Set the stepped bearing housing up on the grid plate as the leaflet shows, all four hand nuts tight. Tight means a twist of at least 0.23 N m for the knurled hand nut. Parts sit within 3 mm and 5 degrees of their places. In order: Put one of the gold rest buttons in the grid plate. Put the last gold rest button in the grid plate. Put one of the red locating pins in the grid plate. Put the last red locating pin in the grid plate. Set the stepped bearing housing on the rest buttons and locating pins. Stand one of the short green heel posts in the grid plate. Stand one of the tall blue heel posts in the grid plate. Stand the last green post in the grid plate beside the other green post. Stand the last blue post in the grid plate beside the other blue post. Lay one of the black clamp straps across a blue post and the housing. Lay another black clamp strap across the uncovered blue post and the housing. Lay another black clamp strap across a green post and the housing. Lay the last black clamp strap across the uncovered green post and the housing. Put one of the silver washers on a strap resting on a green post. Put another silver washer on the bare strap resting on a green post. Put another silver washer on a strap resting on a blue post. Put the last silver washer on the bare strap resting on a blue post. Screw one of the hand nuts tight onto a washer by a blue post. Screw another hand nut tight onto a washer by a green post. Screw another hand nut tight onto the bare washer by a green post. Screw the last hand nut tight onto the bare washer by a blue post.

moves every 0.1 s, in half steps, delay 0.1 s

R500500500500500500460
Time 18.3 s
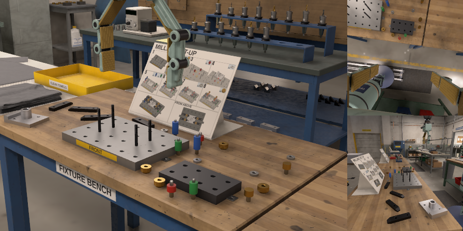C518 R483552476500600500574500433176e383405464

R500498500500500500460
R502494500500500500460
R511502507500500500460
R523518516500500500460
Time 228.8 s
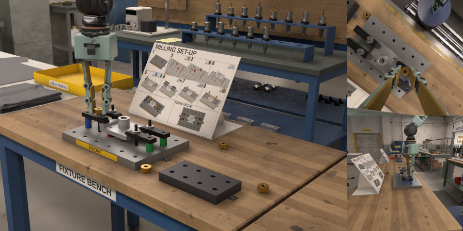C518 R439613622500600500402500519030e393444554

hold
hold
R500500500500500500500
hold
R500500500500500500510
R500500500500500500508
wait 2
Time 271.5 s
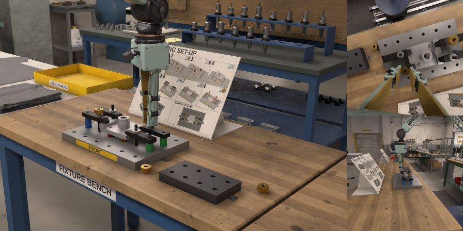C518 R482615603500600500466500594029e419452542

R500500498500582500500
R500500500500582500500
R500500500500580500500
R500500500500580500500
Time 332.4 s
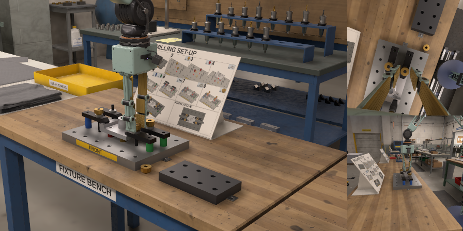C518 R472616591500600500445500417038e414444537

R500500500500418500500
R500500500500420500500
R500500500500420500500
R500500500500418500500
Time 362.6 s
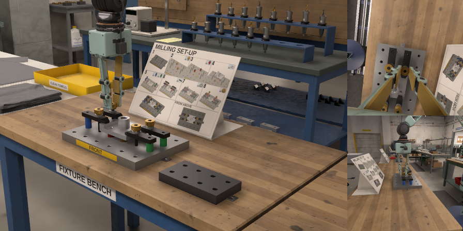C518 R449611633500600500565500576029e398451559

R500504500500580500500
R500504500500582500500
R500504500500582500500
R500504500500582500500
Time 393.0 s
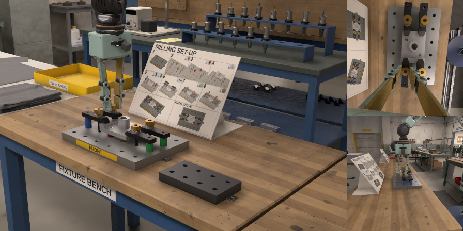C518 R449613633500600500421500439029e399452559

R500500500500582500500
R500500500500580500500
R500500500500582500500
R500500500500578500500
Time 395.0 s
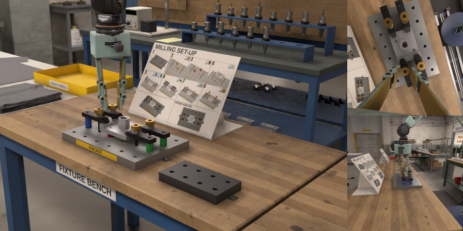C518 R449613633500600500409500458038e398452559

R500500500500418500500
R500500500500418500500
R502500500500420500500
R500500500500420500500
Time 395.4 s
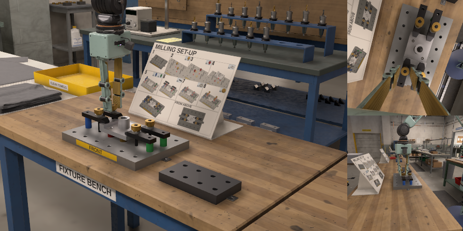C518 R449613633500600500450500413038e399452559

R500500500500418500500
R500500500500418500500
R500500500500420500500
R500498500500418500500
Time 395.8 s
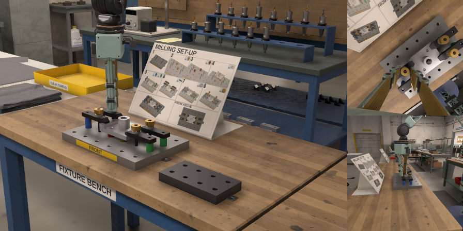C518 R449613633500600500502500400038e399452559

R500500500500418500500
R500500500500418500500
R500500500500420500500
R500500500500420500500
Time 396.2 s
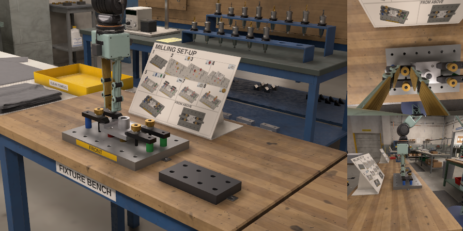C518 R449613633500600500559500419038e399452559

R500500500500418500500
R500500500500418500500
R500500500500418500500
R500500500500418500500
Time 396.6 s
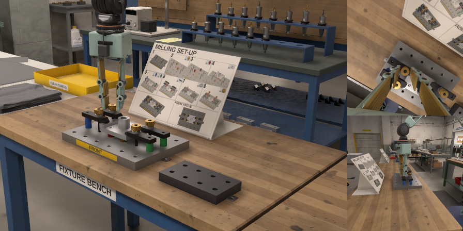C518 R449613633500600500595500468038e399452559

R500500500500420500500
R500500500500420500500
R500500500500418500500
R500500500500418500500
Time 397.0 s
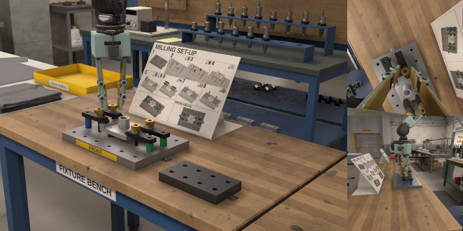C518 R449613633500600500596500528038e399452559

R500500500500418500500
R500500500500418500500
R500500500500420500500
R500500500500420500500
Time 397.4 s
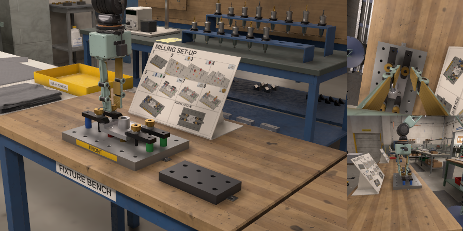C518 R449613633500600500556500583038e399452559

R500500500500418500500
R500500500500418500500
R500500500502418500500
R500500500502418500500
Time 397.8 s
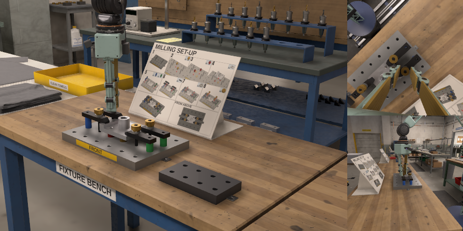C518 R449613633500600500498500600038e399452559

R500500498500418500500
R500500500500418500500
R500500500500434500500
R500500500500468500500
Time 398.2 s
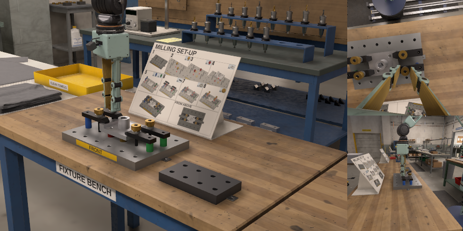C518 R449613633500600500446500584038e399452559

R500500500500492500500
hold
R500500500500502500462
hold
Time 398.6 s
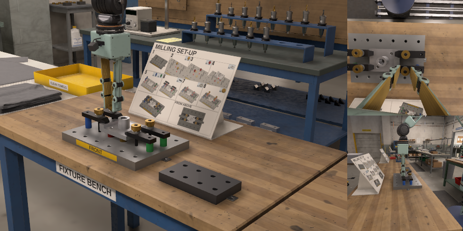C518 R449613633500600500434500575038e399452559

R500500500500500500500
hold
hold
hold
R500500500500516500500
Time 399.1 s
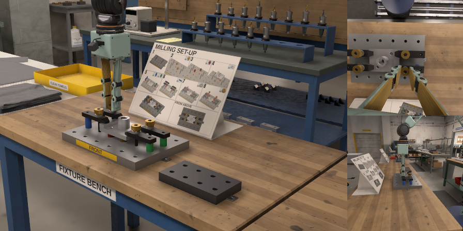C518 R449613633500600500435500576029e399452559

R500500500500548500500
R500500500500572500500
R500500500500582500500
R500500500500582500500
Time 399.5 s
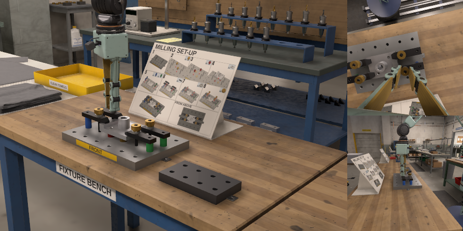C518 R449613633500600500461500592029e399452559

R500500500500582500500
R500500500500582500500
R500500500500582500500
R500500498500582500500
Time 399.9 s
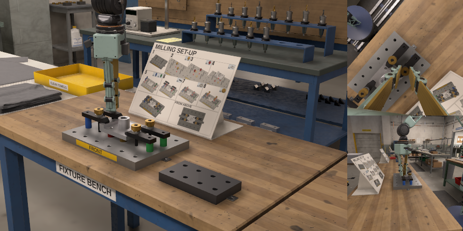C518 R449613633500600500522500598029e399452559

R500500498500582500500
R500500498500582500500
R500500498500582500500
R500500498500582500500
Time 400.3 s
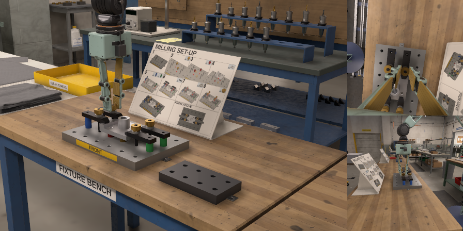C518 R449613633500600500574500567029e399452559

R500500498500582500500
R500500498500582500500
R500500498500582500500
R500500498500582500500
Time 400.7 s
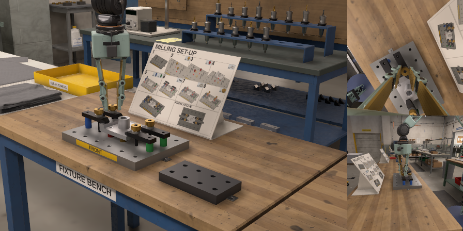C518 R449613633500600500599500512029e399452559

R500500498500582500500
R500500498500582500500
R500500498500582500500
R500500498500580500500
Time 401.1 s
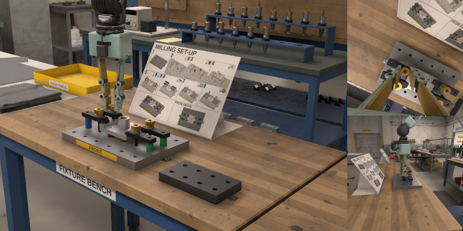C518 R449613633500600500588500452029e399452559

R500500498500582500500
R500500498500582500500
R499500498500582500500
R498500500500582500500
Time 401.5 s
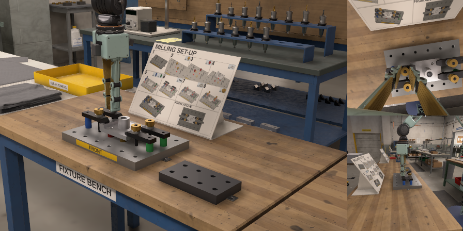C518 R449613633500600500544500410029e399452559

R498500500500582500500
R500500500500582500500
R500500500500582500500
R500500500500584500500
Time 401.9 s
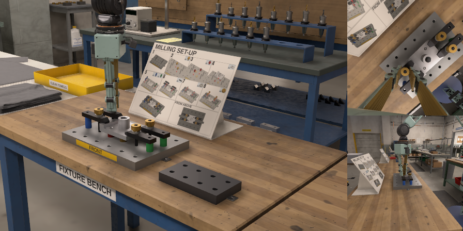C518 R449613633500600500492500400029e399452559

R500500500500584500500
R500498500500584500500
R500498500500586500500
R500498500500588500500
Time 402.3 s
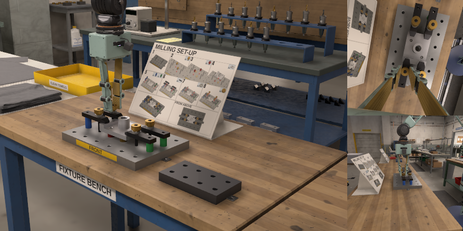C518 R449614633500600500432500427030e399452559

R500498500502584500500
R500498500502584500500
R500498500500586500500
R500498500498580500500
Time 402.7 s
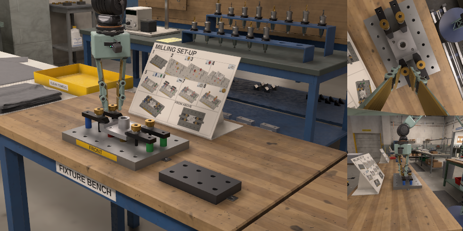C518 R449614633500600500402500481030e399452559

R500498500500548500500
R500498500500518500500
hold
hold
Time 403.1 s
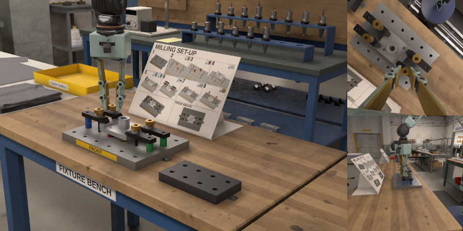C518 R449614633500600500401500517029e399452559

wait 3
R500496500
hold
hold
R500496500500502500510
R500496500500502500509
hold
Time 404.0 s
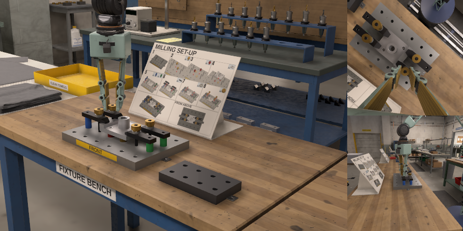C518 R449614633500600500402500518030e399452559

hold
hold
hold
hold
hold
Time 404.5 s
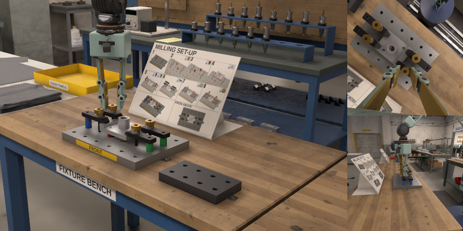C518 R449613633500600500402500518038e399452559

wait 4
R500502500
hold
hold
hold
R500488500
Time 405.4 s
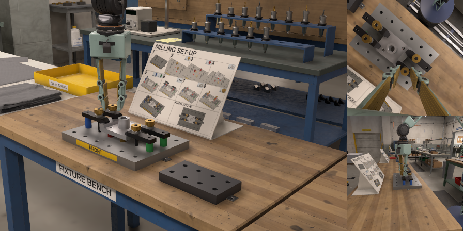C518 R449613633500600500402500518038e399452559

R503474497500498500504
R513456487500490500500
R526450475500480500500
R539458464500472500500
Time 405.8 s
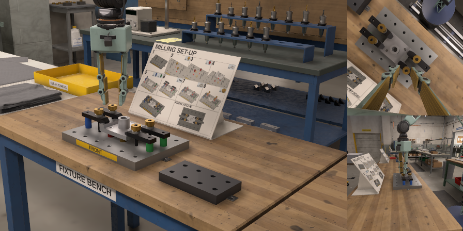C518 R451607631500600500401500513042e398449557

R546472460500466500500
R549486456498464501500
R550492454498464501500
R549496456498466500500
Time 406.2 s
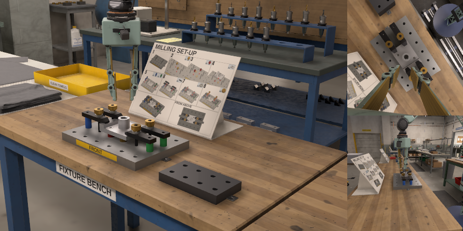C518 R459601624500600500400500491042e402445550

R549498456500466498500
R549502456500464498500
R550506454498464500500
R549512456498466500500
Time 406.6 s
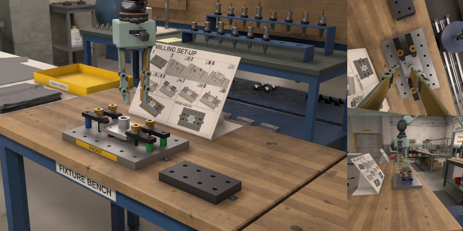C518 R471601613500600501407500462042e407445544

R547518458498466500500
R540528462499470498500
R534542471499476498500
R521550482499486498500
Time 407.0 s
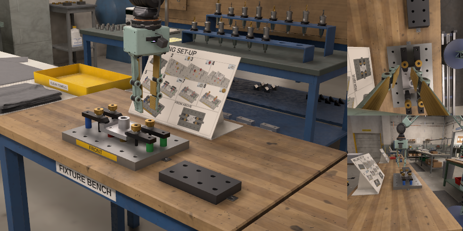C518 R480606604499600500419500441042e414447540

R508548492
R499536498500500498500
R500524500
R500510500
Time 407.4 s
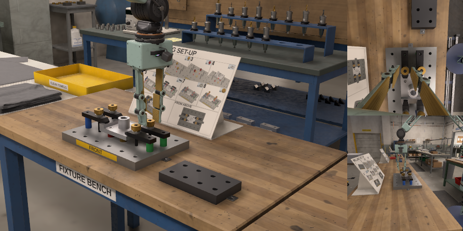C518 R482615603500600500422500438042e418452542

hold
hold
hold
R500500500500500500460
R500500500500500500460
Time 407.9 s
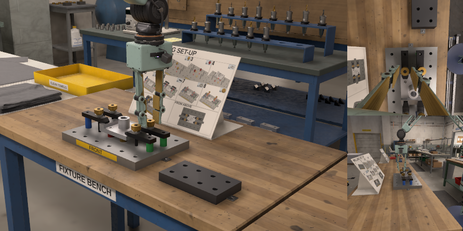C518 R482616603500600500422500438042e419452542

R500500500500500500460
R500500500500500500462
hold
hold
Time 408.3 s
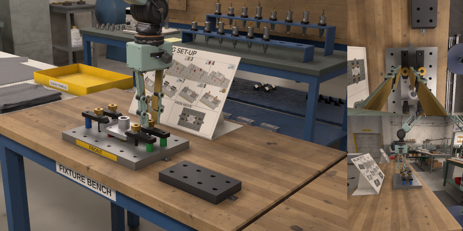C518 R482616603500600500422500438030e419452542

R500500500500518500500
R500500500500552500500
R500500500500576500500
R500500500500584500500
